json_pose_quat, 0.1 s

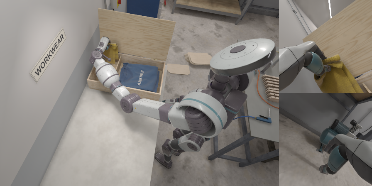R 352 -295 382, 17 9 -98, 88 43 20, 64, tips 21 16 153, 30 100 155, 5 101 155. L 944 -30 1119, 37 -64 -68, -34 58 -74, 5, tips 27 -40 154, 30 -66 156, 8 -64 154. Base. Camera 32 710 2146, 32 -45 -84, -75 -66 6
{"right": {"position": [0.352, -0.295, 0.382], "rotation": [0.049, 0.529, 0.843, 0.086], "gripper": 0.064, "thumb": [0.021, 0.016, 0.153], "index": [0.030, 0.100, 0.155], "middle": [0.005, 0.101, 0.155]}, "left": {"position": [0.944, -0.030, 1.119], "rotation": [0.102, -0.239, 0.884, -0.389], "gripper": 0.005, "thumb": [0.027, -0.040, 0.154], "index": [0.030, -0.066, 0.156], "middle": [0.008, -0.064, 0.154]}, "base": [0.000, 0.000, 0.000]}

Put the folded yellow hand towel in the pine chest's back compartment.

{"right": {"position": [0.351, -0.294, 0.382]}, "left": {"position": [0.939, -0.021, 1.108], "rotation": [0.102, -0.239, 0.887, -0.383], "gripper": 0.000, "thumb": [0.026, -0.080, 0.138], "index": [0.028, -0.040, 0.143], "middle": [0.007, -0.052, 0.148]}}
